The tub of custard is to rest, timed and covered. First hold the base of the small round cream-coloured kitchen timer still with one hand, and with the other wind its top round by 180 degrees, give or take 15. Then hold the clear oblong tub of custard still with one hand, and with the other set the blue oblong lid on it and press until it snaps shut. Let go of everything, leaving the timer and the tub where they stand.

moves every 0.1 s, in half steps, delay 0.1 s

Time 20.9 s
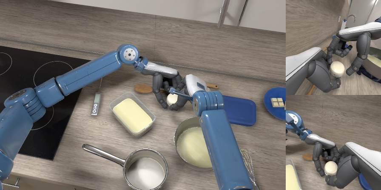C554 R530745420461591516533498594040t521524677i521609678m509562605r486558594l470555585e552681270 L529755422526572436408498460034t522471677i521395678m509436589r485439579l469441572e388722396

R498502496500500500500 L500496496500500500500
Ri499501501
Ri499502501
Rt500504500i500501500
Rt500507500
Rt500510500
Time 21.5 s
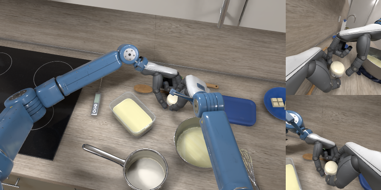C554 R530745420460590516533497594039t521525677i521609678m509562605r486558594l470555585e552682270 L529755422526572435408498460034t522471677i521395678m509436589r485439579l469441572e388722396

Rt500505500
Rt500504499i500494499
Rt501513497i501484498m500500496r500500496l500501497
Rt502522495i503475496l501500496
Rt502524495i503475496m500500495r500500496l501501496
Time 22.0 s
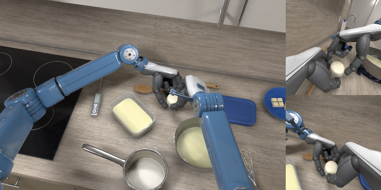C554 R530745420460590516533497594034t521530676i521608678m509562604r486558593l470555584e551682270 L529755422526572435408498460034t522471677i521395678m509436589r485439579l469441572e388722396

Rt502525494i503475495m500500495r500500496l501501496
Rr500500496
Rm500500496r500501496l500501497
Rm500500496r500501496l500501497 Lt501469493
R498500496498504500500
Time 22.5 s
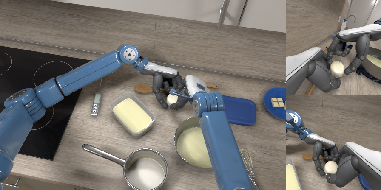C554 R530745420460590516533497594033t522530676i522606678m509562596r486558586l470557577e551682270 L529755422527572436408498460034t522471677i521395678m509436589r485439579l469441572e388722396

R497500494498514500500m500500496r499501496l500501497
R497500492500526500500m500501496r499501496l500501497e502500500
R497500490500536500500e500518498
R495500490498542500500m500502498r500502498l500501498e494520501
R495500490498548500500e489510509
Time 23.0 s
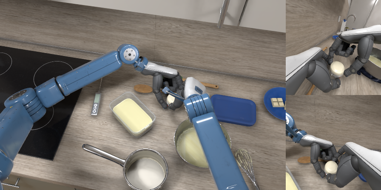C554 R530745419465590524552498585033t520531676i523607678m509563590r486559580l469559573e553682267 L529755422526572436408498461034t521471677i521395678m509436589r485439579l469441572e388722396

R495500492498552500500
R493498493498554500500
R493498493498556500500t504525495m500500499r499501499
R493498493500552500500
R495498494498540500500
